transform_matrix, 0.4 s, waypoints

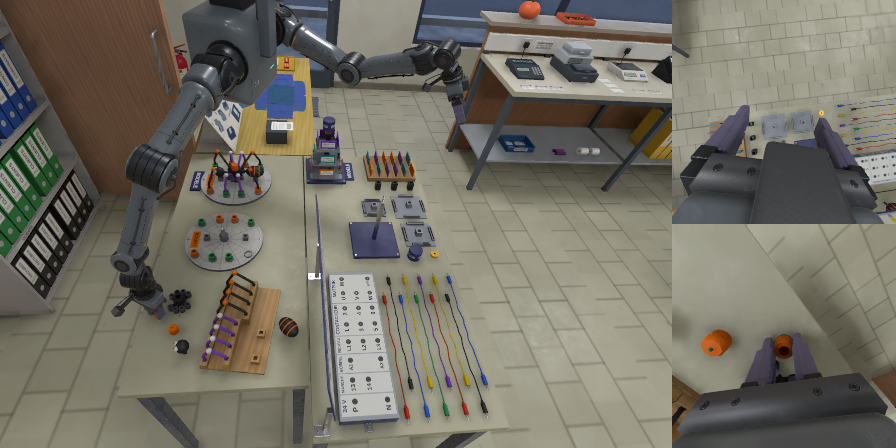R -51 -686 20, -1 0 -100, -98 17 1, 26. L 775 92 521, 50 6 -87, 4 -100 -5, 94. Base. Camera 581 -1140 1133, -11 68 -73, 97 24 8
right matrix: -0.175 -0.985 -0.007 -0.051 -0.985 0.175 0.001 -0.686 0.001 0.007 -1.000 0.020; gripper: 0.026
left matrix: 0.867 0.037 0.496 0.775 0.005 -0.998 0.065 0.092 0.497 -0.054 -0.866 0.521; gripper: 0.094
base: 0.000 0.000 0.000

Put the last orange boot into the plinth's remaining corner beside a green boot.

right matrix: -0.175 -0.985 -0.006 -0.051 -0.985 0.175 0.001 -0.686 0.000 0.007 -1.000 0.022; gripper: 0.000
left matrix: 0.867 0.037 0.496 0.775 0.005 -0.998 0.065 0.092 0.498 -0.054 -0.866 0.521
